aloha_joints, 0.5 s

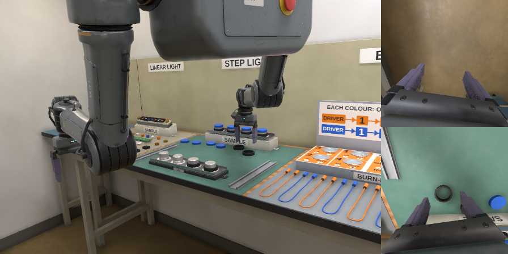R joints 24 18 34 58 -5 -87 37, 478 -587 76, 0 0 -100, 94 33 0, 74. L joints 12 -3 -2 91 -11 -104 13, 500 199 132, 0 0 -100, 0 100 0, 94. Torso joints 570. Base. Camera -436 466 450, 77 -61 -21, -63 -77 -6
[0.217, -0.054, -0.030, 1.587, -0.196, -1.810, 0.232, 1.00, 0.420, 0.318, 0.600, 1.005, -0.084, -1.526, 0.649, 0.78, 0.570, 0.000, 0.000, 0.000]

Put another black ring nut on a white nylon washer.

[0.218, -0.054, -0.031, 1.586, -0.196, -1.810, 0.233, 1.00, 0.448, 0.362, 0.592, 0.856, -0.127, -1.418, 0.574, 0.78, 0.570, 0.000, 0.000, 0.000]
